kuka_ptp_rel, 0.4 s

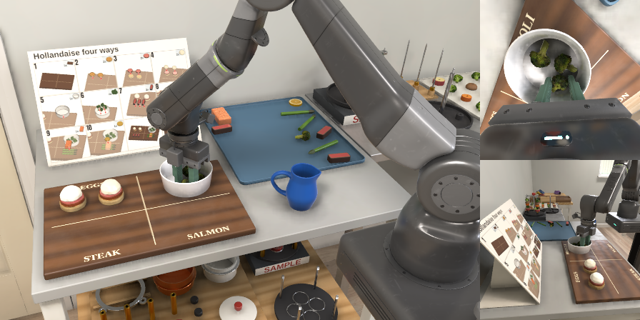R joints -47 57 78 0 45 98, 487 356 40, 0 0 -100, -78 -63 0, 33. Torso joints 517. Base. Camera -384 551 696, 78 -30 -55, -34 -94 3

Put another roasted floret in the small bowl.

PTP_REL {A1 0.00, A2 0.02, A3 -0.04, A4 0.00, A5 0.10, A6 0.00}
GRIP(38.8)
